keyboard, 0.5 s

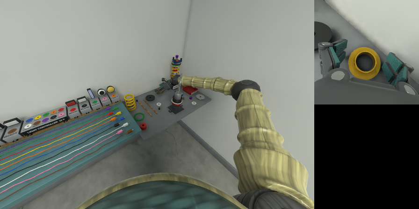R 16 595 890, -69 65 32, 41 -1 91, 102. Base. Camera 1344, 0 67 74, 100 0 0

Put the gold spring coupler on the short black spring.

> a1 r1 x25
